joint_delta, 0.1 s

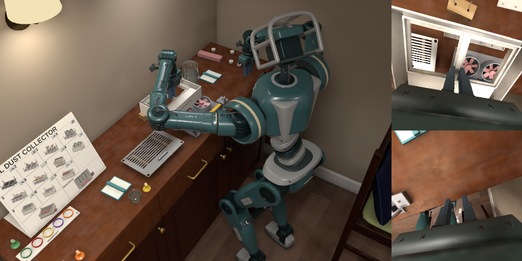R joints 98 58 -99 112 -87 86 -130, 425 -250 92, 0 0 -100, 6 -100 0, 25. L joints 93 46 -76 97 94 -105 63, 473 222 185, 0 0 -100, 19 -98 0, 10. Torso joints 375. Base. Camera -692 1093 1359, 54 -47 -70, -68 -73 -4

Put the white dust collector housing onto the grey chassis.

R500500500501500500500500 L489448502538506509583490 B500500500
